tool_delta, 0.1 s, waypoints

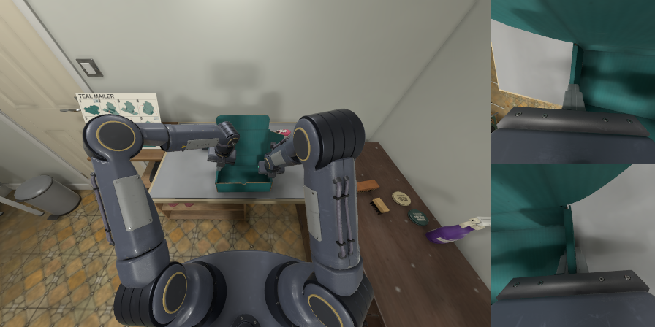R 111 655 485, 0 92 40, 100 0 1, 9. L -122 586 461, -26 96 10, 97 26 3, 0. Base. Head 0 50. Camera 1587, 0 77 64, 100 0 0

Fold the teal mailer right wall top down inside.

R501500501500503500491 L496501518499499501500 B500500500
